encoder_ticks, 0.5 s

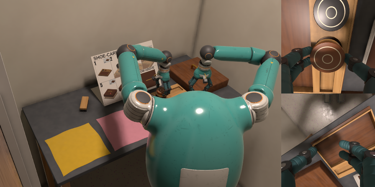R joints 99 58 -70 122 101 -90 -4, 364 -105 210, 0 0 -100, 0 100 0, 42, tips 0 -30 145, 12 29 147, -12 29 147. L joints 107 36 -104 78 -73 65 88, 526 65 81, 0 0 -100, 87 50 0, 57, tips 0 37 145, 12 -37 146, -12 -37 147. Torso joints 471. Base. Camera -805 304 1145, 77 -7 -63, -5 -100 5
3175,2704,1256,3433,3192,1022,2003,42,0,-30,145,12,29,147,-12,29,147,3267,2457,864,2935,1222,2785,3049,57,0,37,145,12,-37,146,-12,-37,147,471,0,0,2048

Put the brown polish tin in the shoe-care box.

3175,2704,1256,3433,3192,1023,2003,42,0,-30,145,12,29,147,-12,29,147,3252,2450,860,2923,1213,2774,3044,43,0,16,140,12,-20,143,-12,-19,144,471,0,0,2048
